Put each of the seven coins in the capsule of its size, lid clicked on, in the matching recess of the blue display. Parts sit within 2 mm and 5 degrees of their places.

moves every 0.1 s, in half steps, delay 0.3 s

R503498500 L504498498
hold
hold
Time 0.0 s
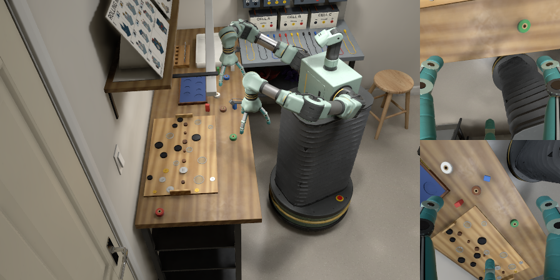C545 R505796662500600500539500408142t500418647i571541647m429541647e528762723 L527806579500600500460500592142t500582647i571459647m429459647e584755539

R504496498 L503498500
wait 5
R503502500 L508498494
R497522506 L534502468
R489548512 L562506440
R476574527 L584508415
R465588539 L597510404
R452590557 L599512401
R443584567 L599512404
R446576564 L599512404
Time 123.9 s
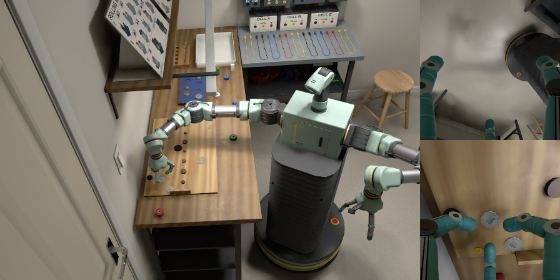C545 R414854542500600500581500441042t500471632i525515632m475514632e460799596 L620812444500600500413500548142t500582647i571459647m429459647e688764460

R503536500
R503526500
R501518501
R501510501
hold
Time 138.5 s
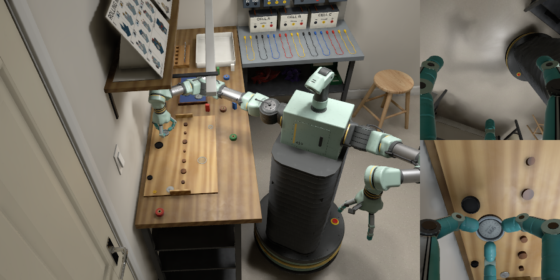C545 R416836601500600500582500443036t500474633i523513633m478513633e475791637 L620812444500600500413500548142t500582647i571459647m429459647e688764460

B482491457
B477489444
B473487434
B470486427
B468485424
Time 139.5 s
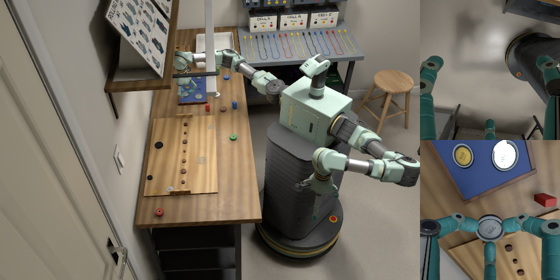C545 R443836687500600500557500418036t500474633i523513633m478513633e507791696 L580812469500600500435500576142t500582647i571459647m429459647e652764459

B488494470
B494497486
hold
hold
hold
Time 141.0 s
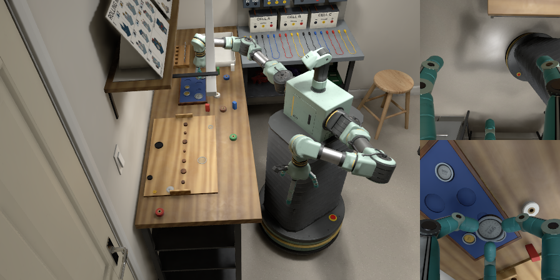C545 R465837723500600500543500410036t500474633i523513633m478513633e534791725 L565812484500600500448500585142t500582647i571459647m429459647e631764464

R477554538
R488536522
hold
R502504504
hold
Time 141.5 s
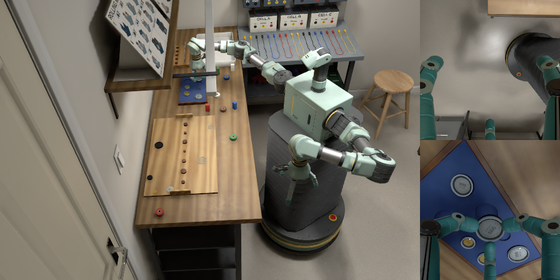C545 R458850734501600500543499410036t500474633i523513633m478513633e527794720 L565812484500600500448500585142t500582647i571459647m429459647e631764464

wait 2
R501512499 L503498500
R500526500
R500532500
R501528501
R503522500
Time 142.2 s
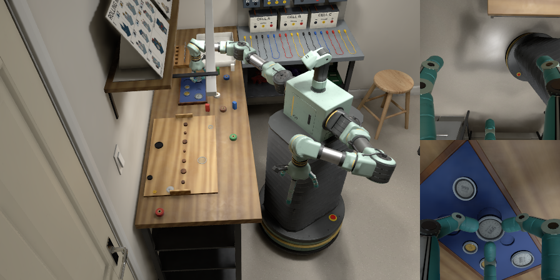C545 R457851735500600500543500410036t500474633i523513633m478513633e526795720 L565812484500600500448500585142t500582647i571459647m429459647e631764464

R503516500
R503512500
R503510500
hold
hold
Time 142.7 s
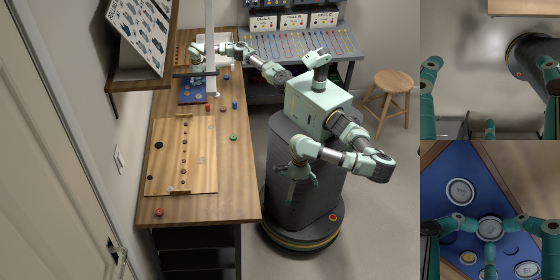C545 R457858735501600500543500410036t500474633i523513633m478513633e525796720 L565812485500600500448500585142t500582647i571459647m429459647e631764464

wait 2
Rt500504498i495497497m505497497
R503498500t500500501i499500500m501500500
Rt500498500i501501500m499501500
R501496499t500497500i503501500m497501500
R501494499t500495500i504502500m496502500
R501492499t500494501i507504504m492504504
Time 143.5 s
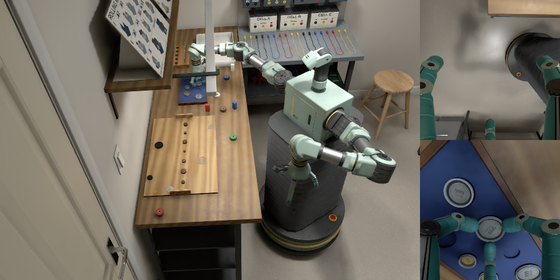C545 R457859735500600500543500410037t500474633i523513632m478513632e525796720 L565812484500600500448500585142t500582647i571459647m429459647e631764464

R504486498t500494504
R504482498
R503476500
R503470500
R501452496499508501500
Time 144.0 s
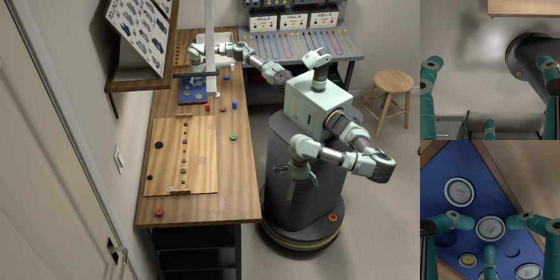C545 R457859735500600500543500410052t500466634i529517635m471517635e525796720 L565812485500600500448500586142t500582647i571459647m429459647e631764464

R501432487500514500500
R495412463500520500500
R489404437500522500500
R482416406500522500500
R479434385500522500500
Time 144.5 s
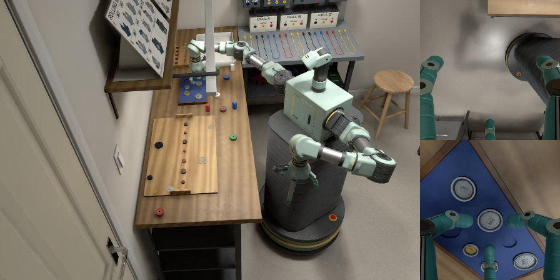C545 R457853735500600500541500409055t500465637i531518636m469517636e526795720 L565812485500600500448500585142t500582647i571459647m429459647e631764464

R474460370500522500500
R475478365500522500500
R478490378500522500500
R482494398500522500500
R489496431500516500500
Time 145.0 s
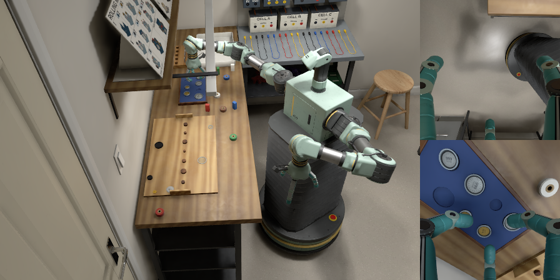C545 R453837718500600500526500403055t500465637i531518636m469517636e522795717 L565812484500600500448500585142t500582647i571459647m429459647e631764464

hold
hold
hold
hold
hold
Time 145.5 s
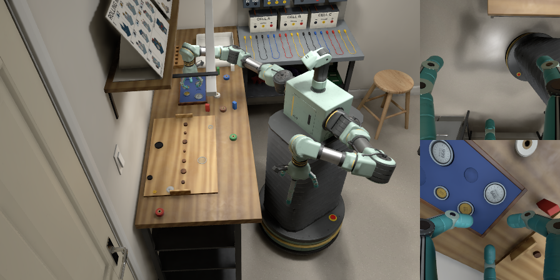C545 R449836699500600500514500401055t500465637i531518636m469517636e516796712 L565812484500600500448500586142t500582647i571459647m429459647e631764464

B500500503
B501500511
B503500524
B504500537
B505501548
B506501558
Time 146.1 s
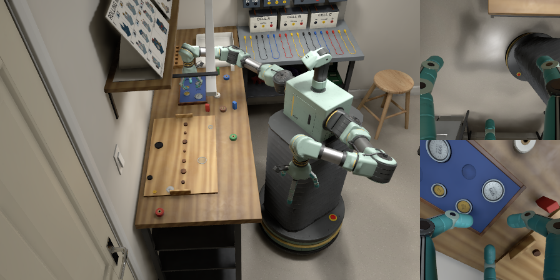C545 R448836697500600500514500401055t500465637i531518636m469517636e514797711 L566812484500600500447500585142t500582647i571459647m429459647e633764465

B507501567
B508501574
B508502579
B508501581
B508501581
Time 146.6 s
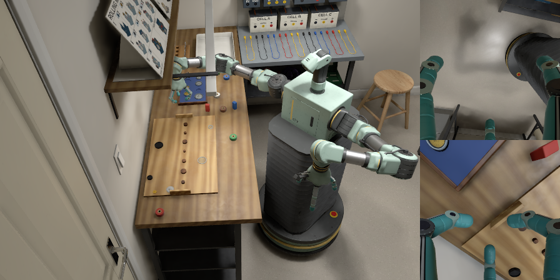C545 R431836664500600500532500405055t500465637i531518636m469517636e494797690 L586812476500600500433500574142t500582647i571459647m429459647e655764469

B508501578
B508502574
B507501567
B506501558
B505501548
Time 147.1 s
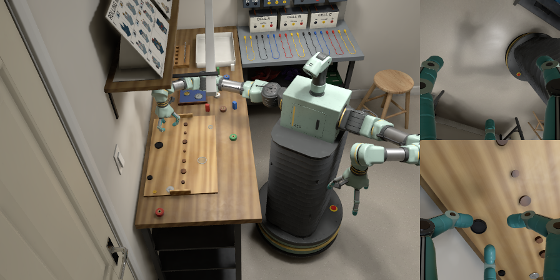C545 R418836608500600500557500418055t500465637i531518636m469517636e471797650 L619812471500600500415500552142t500582647i571459647m429459647e688764483

B504501537
B502500524
B501500511
hold
hold
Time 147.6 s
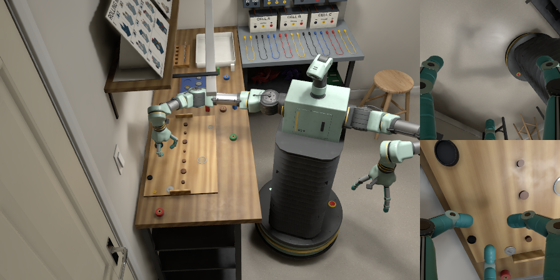C545 R419836567500600500572500431055t500465637i531518636m469517636e462797620 L643812472500600500406500534142t500582647i571459647m429459647e707764499

hold
hold
R506504478500506500500t500502498i497498496m503499496
R510512453500514500500t500503497i499499500m501500500
R515524423500518500500t500504497i496498499m504498499
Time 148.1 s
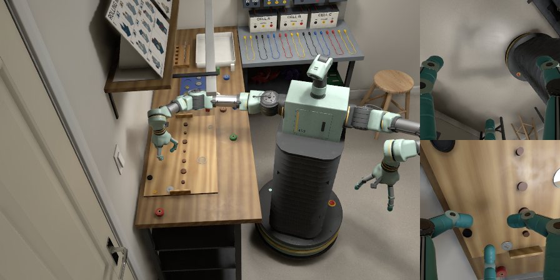C545 R419836564500600500574500432055t500465637i531518636m469517636e461797617 L645812473500600500405500532142t500582647i571459647m429459647e709764500

R519532401500522500500t500501498i498499498m502499498
R521538390500522500500t500500501i498499499m502499499e493516408
R520540384499522501500t500502500i495497497m505497497e497516401
R521544387499522501500t500501500i500500499m500500499e502514402
R519548391499522501500e506514403
